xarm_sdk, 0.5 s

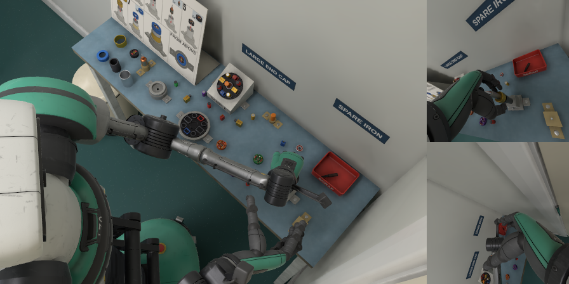R 436 -10 378, 34 92 -22, 80 -40 -44, 96, tips 15 -12 123, 21 106 124, 4 106 125, -13 107 122, -28 104 102. L 527 150 108, 0 0 -100, -48 -88 0, 33, tips 15 -22 124, 24 -71 125, 6 -71 125, -10 -40 66, -21 -39 59. Base. Camera 320 -202 1166, 2 41 -91, 99 -11 -3
right.set_servo_cartesian([435.6, -10.1, 378.2, -116.6, -60.6, 3.3])
right.set_gripper_position(850)
right.move_thumb(14.9, -12.0, 123.1)
right.move_index(21.1, 105.7, 124.2)
right.move_middle(3.9, 106.3, 125.3)
right.move_ring(-12.5, 106.7, 121.6)
right.move_little(-28.1, 104.4, 102.2)
left.set_servo_cartesian([526.5, 149.7, 107.8, -179.8, -0.1, -28.7])
left.set_gripper_position(296)
left.move_thumb(15.4, -22.4, 124.0)
left.move_index(24.1, -70.9, 125.3)
left.move_middle(6.3, -70.7, 125.3)
left.move_ring(-10.0, -40.4, 66.1)
left.move_little(-21.0, -38.7, 59.4)
base.move(0.0, 0.0, 0.0)

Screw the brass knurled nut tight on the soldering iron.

right.set_servo_cartesian([435.7, -10.3, 378.0, -116.6, -60.6, 3.3])
left.set_servo_cartesian([526.5, 149.0, 107.7, -179.8, 0.1, -28.9])
left.set_gripper_position(212)
left.move_thumb(15.4, -26.4, 124.0)
left.move_index(24.1, -65.9, 125.3)
left.move_middle(6.3, -65.7, 125.3)
left.move_ring(-10.4, -40.6, 65.7)
left.move_little(-20.7, -38.7, 59.3)
base.move(0.1, 0.0, 0.0)
